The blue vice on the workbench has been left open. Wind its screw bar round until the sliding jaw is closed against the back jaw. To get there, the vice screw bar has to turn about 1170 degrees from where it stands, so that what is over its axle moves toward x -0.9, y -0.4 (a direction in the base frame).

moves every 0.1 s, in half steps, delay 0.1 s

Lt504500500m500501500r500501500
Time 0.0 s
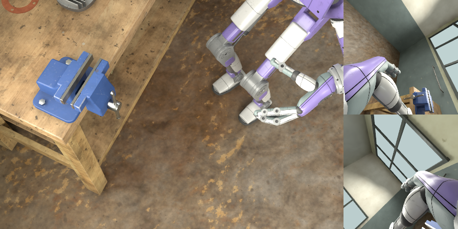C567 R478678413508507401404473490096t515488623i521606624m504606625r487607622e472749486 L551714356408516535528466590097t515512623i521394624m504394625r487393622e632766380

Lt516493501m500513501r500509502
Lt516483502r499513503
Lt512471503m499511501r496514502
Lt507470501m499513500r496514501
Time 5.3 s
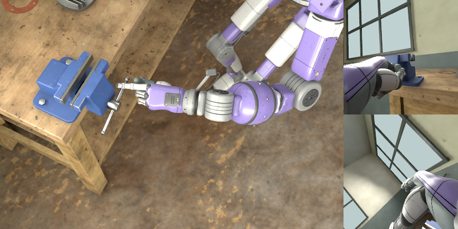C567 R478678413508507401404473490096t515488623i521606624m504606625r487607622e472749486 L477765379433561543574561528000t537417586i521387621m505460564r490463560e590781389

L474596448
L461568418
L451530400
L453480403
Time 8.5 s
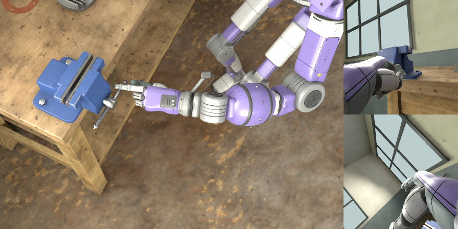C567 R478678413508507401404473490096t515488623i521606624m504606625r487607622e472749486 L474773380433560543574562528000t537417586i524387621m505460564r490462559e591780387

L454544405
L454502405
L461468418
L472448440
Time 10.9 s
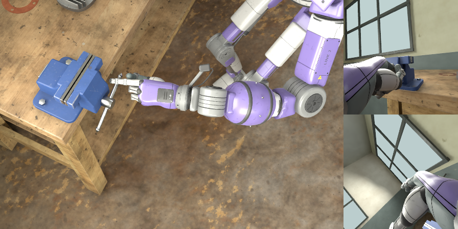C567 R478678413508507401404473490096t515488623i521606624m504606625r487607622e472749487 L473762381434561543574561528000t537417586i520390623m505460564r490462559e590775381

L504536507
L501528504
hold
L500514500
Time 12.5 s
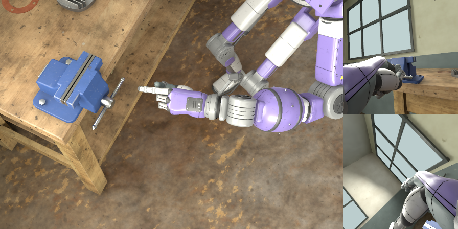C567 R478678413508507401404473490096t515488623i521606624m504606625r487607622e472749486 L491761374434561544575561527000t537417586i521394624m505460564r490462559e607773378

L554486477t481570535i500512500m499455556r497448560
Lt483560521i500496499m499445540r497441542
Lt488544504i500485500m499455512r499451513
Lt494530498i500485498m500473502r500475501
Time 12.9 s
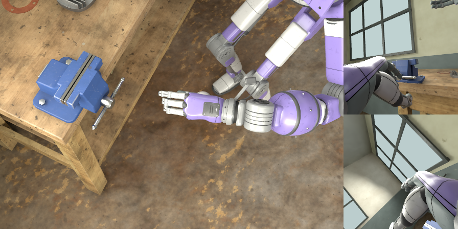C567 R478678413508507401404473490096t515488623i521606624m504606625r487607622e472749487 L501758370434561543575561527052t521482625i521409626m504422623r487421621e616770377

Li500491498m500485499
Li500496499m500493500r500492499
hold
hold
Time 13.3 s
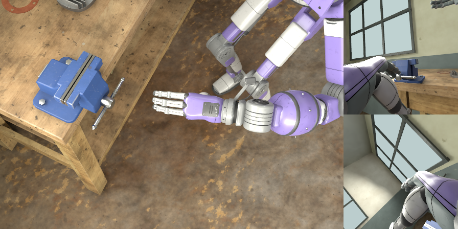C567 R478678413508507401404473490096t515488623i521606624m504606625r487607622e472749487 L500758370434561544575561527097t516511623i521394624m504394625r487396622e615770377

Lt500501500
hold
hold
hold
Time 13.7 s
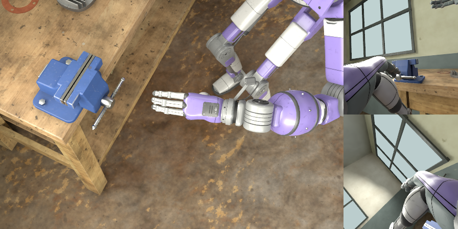C567 R478678413508507401404473490096t515488623i521606624m504606625r487607622e472749487 L500758370434561544575561527097t515513623i521394624m504393626r487393621e615770377

hold
hold
hold
hold
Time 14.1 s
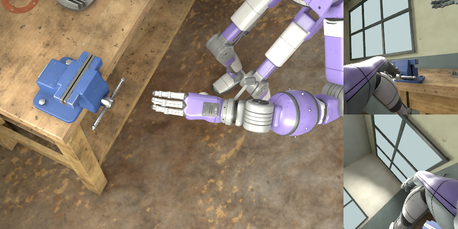C567 R478678413508507401404473490096t515488623i521606624m504606625r487607622e472749487 L500758370434561544575561527097t515512623i521394624m504393626r487393621e615770377

hold
hold
hold
hold
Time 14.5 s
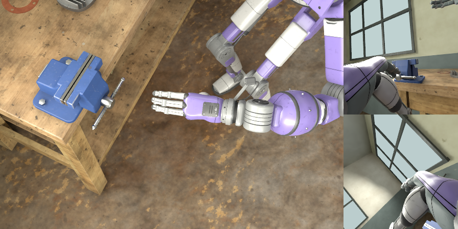C567 R478678413508507401404473490096t515488623i521606624m504606625r487607622e472749487 L500758370434561544575561527097t515512623i521394624m504393626r487393621e615770377

done
